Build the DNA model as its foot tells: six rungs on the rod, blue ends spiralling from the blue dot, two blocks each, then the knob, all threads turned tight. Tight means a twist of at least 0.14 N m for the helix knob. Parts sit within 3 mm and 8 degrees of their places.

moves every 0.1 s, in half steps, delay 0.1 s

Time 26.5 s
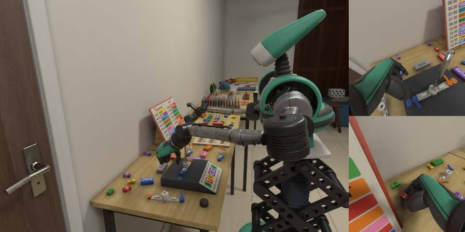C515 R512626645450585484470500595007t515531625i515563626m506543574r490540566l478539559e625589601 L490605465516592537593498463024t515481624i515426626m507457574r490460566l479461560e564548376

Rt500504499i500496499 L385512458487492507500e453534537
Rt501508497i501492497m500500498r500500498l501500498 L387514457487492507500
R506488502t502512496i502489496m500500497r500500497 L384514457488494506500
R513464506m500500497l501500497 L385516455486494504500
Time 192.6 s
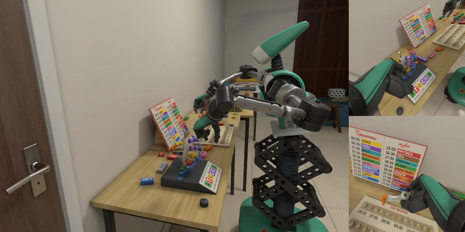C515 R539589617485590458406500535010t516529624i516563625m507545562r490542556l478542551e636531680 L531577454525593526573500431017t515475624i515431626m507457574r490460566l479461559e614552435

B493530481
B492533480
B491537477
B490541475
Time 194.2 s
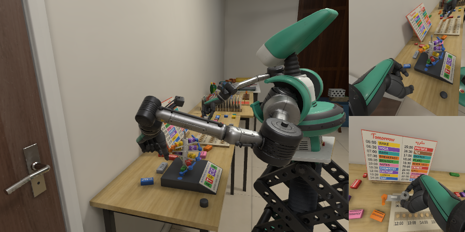C515 R545589574472590466423500564010t516529624i516563625m507545562r490542556l478542551e658531603 L485577423532593516546500411017t515475624i515431626m507457574r490460566l479461559e558552378

B489545472
B490543474
B491540476
B491536477
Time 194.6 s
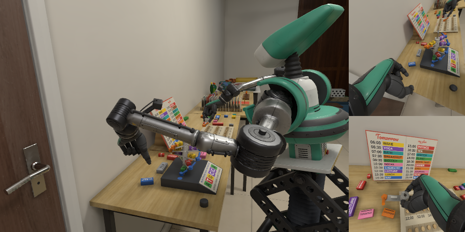C515 R545589563469590468429500570010t516529624i516563625m507545562r490542556l478542551e660531582 L472577418533593514539500408017t515475624i515431626m507457574r490460566l479461559e541552367

B492532480
B493528483
B494524485
B495520487
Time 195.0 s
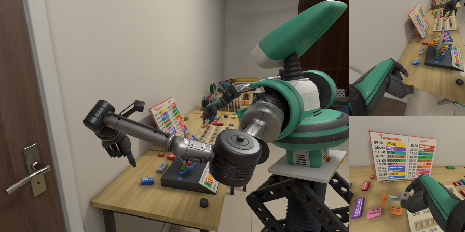C515 R544589555467590470433500574010t516529624i516563625m507545562r490542556l478542551e660531567 L462577414534593512533500406017t515475624i515431626m507457574r490460566l479461559e527552360

B496515491
B497510494
B499505497
hold
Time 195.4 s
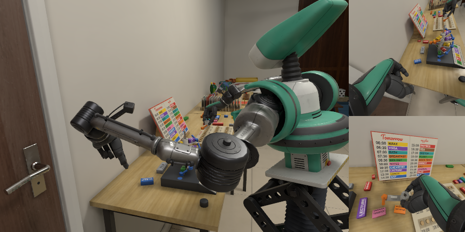C515 R543589551466590471435500576010t516529624i516563625m507545562r490542556l478542551e659531560 L457577413534593511530500405017t515475624i515431626m507457574r490460566l479461559e521552356

L500498503
hold
hold
hold
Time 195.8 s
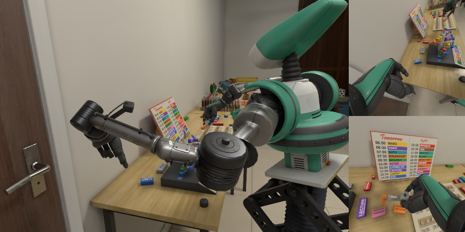C515 R543589551466590471435500576010t516529624i516563625m507545562r490542556l478542551e659531559 L457577414534593510530500405017t515475624i515431626m507457574r490460566l479461559e520552357

R491486483500498500500 L511500521
R482470465500496500500 L523500549
R471456447500494500500 L533498572
R463444430500492500500 L542498589
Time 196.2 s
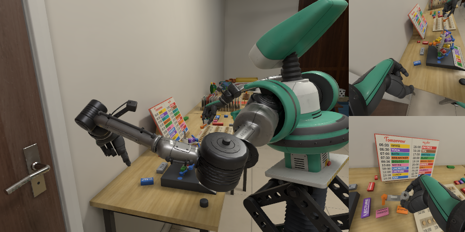C515 R541586547467590471434500575010t516529624i516563625m507545562r490542556l478542551e657529559 L459577419534593510530500405017t515475624i515431626m507457574r490460566l479461559e521552356

R458438421500492500500 L546500600
R454436416500492500500e436456491 L547504605e483496512
R452442412500490500500e433454485 L543508610502500501500e474492520
R451448410500490500500 L538512614e467484525
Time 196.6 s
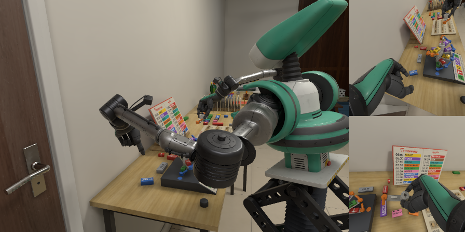C515 R533573531468590469430500571010t516529624i516563625m507545562r490542556l478542551e645522558 L469577439535593509530499405017t515475624i515431626m507457574r490460566l479461559e519551358

R450458408500490500500 L531522613503500500500
R449466404500490500500 L524528613
R445478401500490500500 L515534614
R447490400500492500500 L508542613
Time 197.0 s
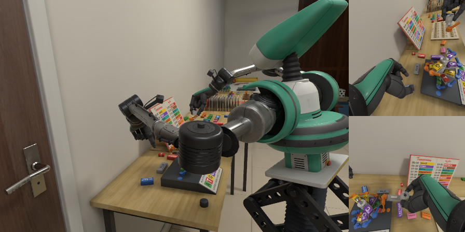C515 R522564510471590467425500566010t516529624i516563625m507545562r490542556l478542551e628514553 L476581464535593510529499404017t515475624i515431626m507457574r490460566l479461559e510546365

R450498405499492502500e421484455 L502548611
R454504416499492502500 L500550610
R467512438 L499550608504500501500
R480516461 L497552607e463486596
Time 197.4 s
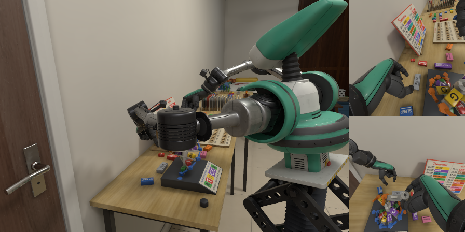C515 R511563489474590466421500561010t516529624i516563625m507545562r490542556l478542551e611511544 L476591488535593509530498405017t515475624i515431626m507457574r490460566l479461559e498540382

R491510483 L497554607502498501500e470490603
R498502496 L497552607e477502607
R502500501500498500500 L498550603e486512606
R502500501500498500500 L498546593e494518595
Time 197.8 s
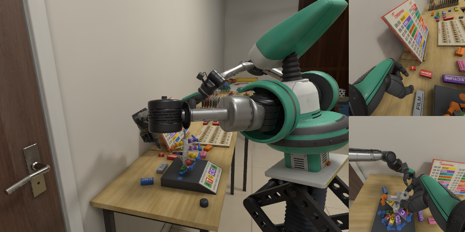C515 R508565484473590465421500561010t516529624i516563625m507545562r490542556l478542551e606512541 L476603511535593510530499405017t515475624i515431626m507457574r490460566l479461559e491539405

R500498500 L496534573e499518578
L498524552e502514555
L496510528e502508530
L499504507e501504508
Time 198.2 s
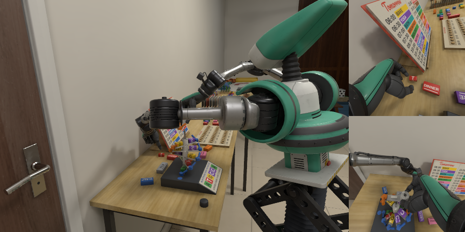C515 R508566484474590465420500560010t516529624i516563625m507545562r490542556l478542551e606512541 L475611527534593510530499405017t515475624i515431626m507457574r490460566l479461559e490543422

L500498500
hold
R501500498
R501500496 L500500500501500498500
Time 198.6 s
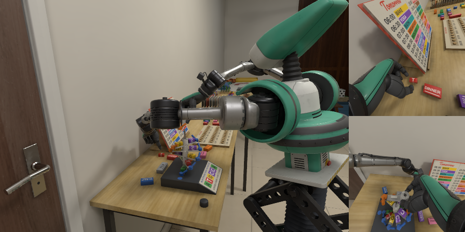C515 R508566484474590465420500560010t516529624i516563625m507545562r490542556l478542551e606512541 L475611528534593511530500405017t515475624i515431626m507457574r490460566l479461559e490543423

R502500491
R501502488500502500500 L500500500500500500500
R500502487
R501502488
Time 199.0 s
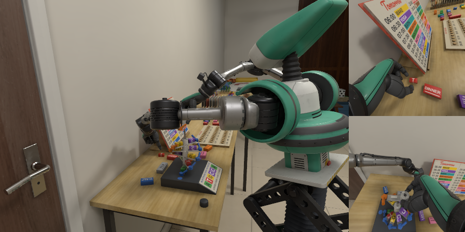C515 R508566483473590465420500560010t516529624i516563625m507545562r490542556l478542551e605511540 L475611528534593511530500405017t515475624i515431626m507457574r490460566l479461559e490543423

R501500488
R501500488502502501500
R501500488
R501502488 L501498498
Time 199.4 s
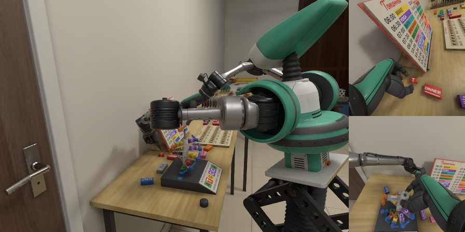C515 R508566480473590466421499561010t516529624i516563625m507545562r490542556l478542551e604511539 L475612528534593511530500405017t515475624i515431626m507457574r490460566l479461559e490543423

R499502489499500502500
R500502490
R502506494
R501508498
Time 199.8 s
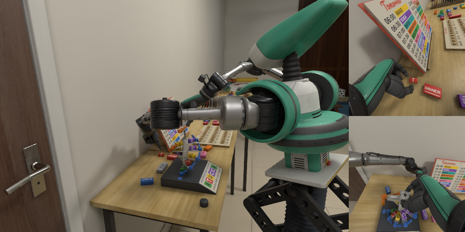C515 R508567478472590466421499562010t516529624i516563625m507545562r490542556l478542551e603511538 L475611528534593511530500405017t515475624i515431626m507457574r490460566l479461559e490543423

R500510500
R500510500
R500510500
R501510498
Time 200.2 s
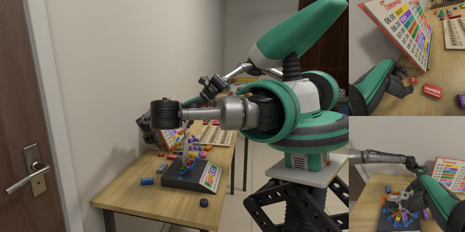C515 R508569478472590466421499561010t516529624i516563625m507545562r490542556l478542551e602512538 L475611528534593511530500405017t515475624i515431626m507457574r490460566l479461559e490543423

R501510498
R500508500
R500508500
R500510500
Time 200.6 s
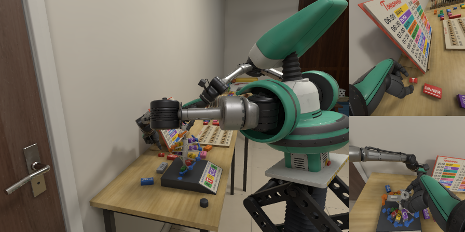C515 R508571477472590466421499561010t516529624i516563625m507545562r490542556l478542551e602513538 L475611528534593511530500405017t515475624i515431626m507457574r490460566l479461559e490543423

R501510498
R501510498
R500510500
R500510500
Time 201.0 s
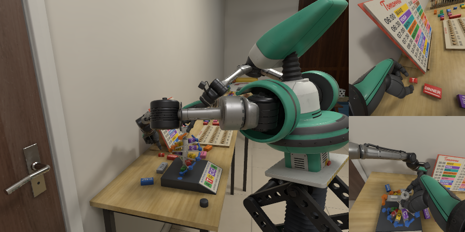C515 R508574477472590466421499562010t516529624i516564625m507545562r490542556l478542551e601514538 L475611528534593511530500405017t515475624i515431626m507457574r490460566l479461559e490543423

R500510500
R501510498
R501510498
R500510500
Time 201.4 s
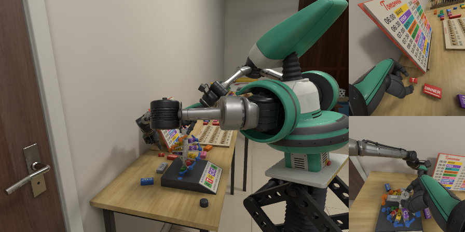C515 R508576477472590466421499562010t516529624i516564625m507545562r490542556l478542551e601515538 L475611528534593511530500405017t515475624i515431626m507457574r490460566l479461559e490543423

R500510500
R501508498
R501508498
R500508500
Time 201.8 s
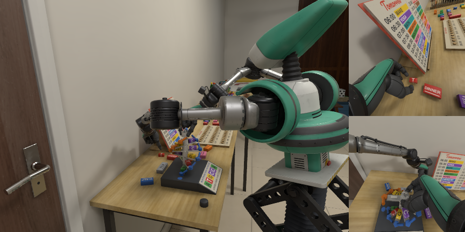C515 R508578477472590466421499561010t516529624i516564625m507545562r490542556l478542551e600516538 L475611528534593511530500405017t515475624i515431626m507457574r490460566l479461559e490543423

hold
hold
Ri501490497r500501500 L504516511500496500500
Rt500504499i500496499 L510532523500490500500
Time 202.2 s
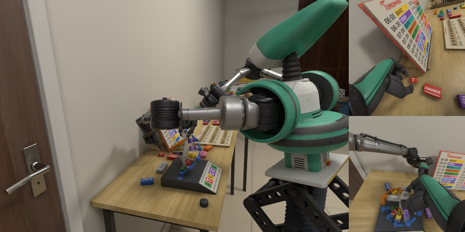C515 R508579477472590466421499561010t516529624i516564625m507545562r490542556l478542551e600516538 L475611528534593511530500405017t515475624i515431626m507457574r490460566l479461559e490543423

R500498500t500499500i500501500r500499500 L511544524500488500500
Rt500499500r500499500 L508548519500490500500
Rt500498500i500501500 L504544508e504514518
R502496501t500498500i500502500 L502532504e503510512
